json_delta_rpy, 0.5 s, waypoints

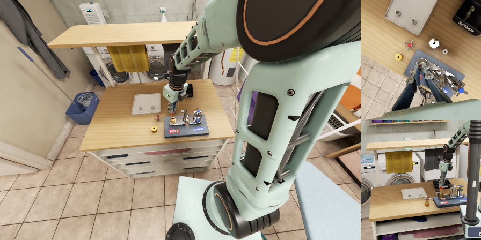R 428 256 154, 12 18 -98, 85 -53 1, 6. Camera -7 145 646, 60 9 -80, 15 -99 0

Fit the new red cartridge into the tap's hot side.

{"arm": {"position": {"x": -2.6, "y": -3.9, "z": -0.2}, "rotation": {"roll": -0.2, "pitch": 0.5, "yaw": 1.0}, "grip": 0.00}}
